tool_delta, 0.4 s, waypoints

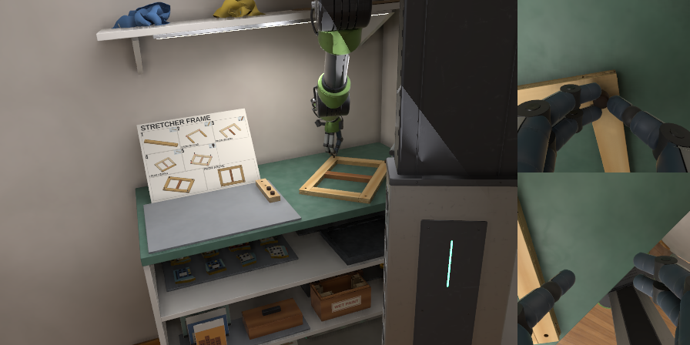R 476 575 1376, 6 100 -3, 88 -7 -46, 55, tips 0 -36 145, 12 36 147, -12 36 147. L 264 616 1682, 0 100 0, 68 0 73, 4, tips 0 12 145, 12 -11 146, -12 -8 146. Base. Camera 662, -3 38 93, 100 9 0

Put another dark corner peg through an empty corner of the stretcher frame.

R500500500500500500499t500500500i500500500m500500500 L500500511500500500496t500494498i500505499m500505498 B500500500
